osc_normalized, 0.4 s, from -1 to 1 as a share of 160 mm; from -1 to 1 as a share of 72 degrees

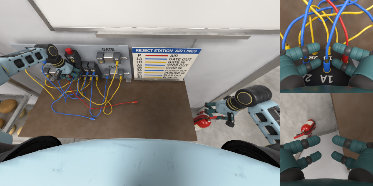R 288 -386 131, 0 0 -100, 29 96 0, 20, tips 19 -18 109, 19 18 109, -19 18 109, -19 -18 109. L 519 441 111, 0 -7 -100, 3 100 -7, 20, tips 19 18 109, 19 -18 109, -19 -18 109, -19 19 109. Base. Head 1 62. Camera 117 2 677, 47 1 -88, 2 -100 0

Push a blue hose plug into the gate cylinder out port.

[0.000, 0.000, 0.000, 0.000, 0.000, 0.000, 0.64, 0.000, 0.000, 0.000, 0.000, 0.000, 0.000, 0.000, 0.000, 0.000, 0.000, 0.000, 0.000, -0.044, 0.007, 0.189, 0.000, 0.000, 0.000, 0.64, 0.000, 0.000, 0.000, 0.000, 0.000, 0.000, 0.000, 0.000, 0.000, 0.000, 0.000, 0.000, 0.000, 0.000, 0.000, 0.000, 0.000]
